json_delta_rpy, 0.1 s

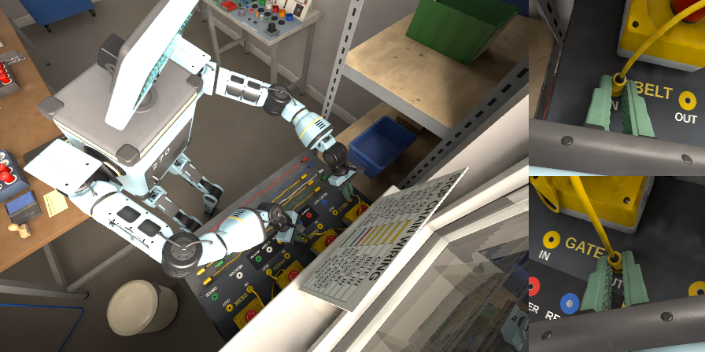R 651 -20 50, 64 8 -77, 13 -99 0, 13. L 759 233 51, 58 -27 -77, -41 -91 1, 13. Base. Camera 645 -311 983, -23 44 -87, 90 44 -1

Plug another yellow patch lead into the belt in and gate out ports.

{"right": {"rotation": {"roll": 0.0, "pitch": 0.0, "yaw": -0.2}, "grip": 0.00}, "left": {"position": {"x": -0.3, "y": -0.4, "z": 0.1}, "rotation": {"roll": 0.1, "pitch": -0.1, "yaw": 0.2}, "grip": 0.00}}
